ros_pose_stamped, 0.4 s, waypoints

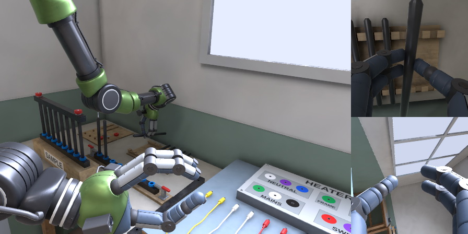R 404 -220 423, 97 0 25, -25 0 97, 30, tips 0 -24 146, 12 23 147, -12 23 147. L 316 636 122, -21 -4 -98, -62 78 10, 8, tips 0 12 144, 12 -12 146, -12 -12 146. Base. Camera 357 -504 619, 8 94 -34, 100 -8 3
right_pose: {position: {x: 0.4044, y: -0.2205, z: 0.4226}, orientation: {x: 0.432, y: 0.431, z: 0.559, w: 0.561}}
right_gripper: {position: 0.0300}
right_thumb: {thumb_x: 0.0000, thumb_y: -0.0242, thumb_z: 0.1457}
right_index: {index_x: 0.0115, index_y: 0.0229, index_z: 0.1467}
right_middle: {middle_x: -0.0115, middle_y: 0.0229, middle_z: 0.1467}
left_pose: {position: {x: 0.3161, y: 0.6355, z: 0.1218}, orientation: {x: 0.334, y: -0.937, z: -0.017, w: 0.105}}
left_gripper: {position: 0.0075}
left_thumb: {thumb_x: 0.0000, thumb_y: 0.0123, thumb_z: 0.1437}
left_index: {index_x: 0.0115, index_y: -0.0122, index_z: 0.1461}
left_middle: {middle_x: -0.0115, middle_y: -0.0124, middle_z: 0.1462}
base: {forward: 0.0000, left: 0.0000, turn_left: 0.000}

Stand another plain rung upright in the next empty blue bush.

right_pose: {position: {x: 0.4049, y: -0.2202, z: 0.4225}, orientation: {x: 0.432, y: 0.431, z: 0.559, w: 0.561}}
right_thumb: {thumb_x: 0.0000, thumb_y: -0.0245, thumb_z: 0.1458}
right_index: {index_x: 0.0115, index_y: 0.0232, index_z: 0.1468}
right_middle: {middle_x: -0.0115, middle_y: 0.0232, middle_z: 0.1468}
left_pose: {position: {x: 0.3287, y: 0.5704, z: 0.1943}, orientation: {x: 0.241, y: -0.928, z: -0.033, w: 0.283}}
left_gripper: {position: 0.0000}
left_thumb: {thumb_x: 0.0000, thumb_y: -0.0079, thumb_z: 0.1332}
left_index: {index_x: 0.0115, index_y: 0.0067, index_z: 0.1371}
left_middle: {middle_x: -0.0115, middle_y: 0.0065, middle_z: 0.1373}
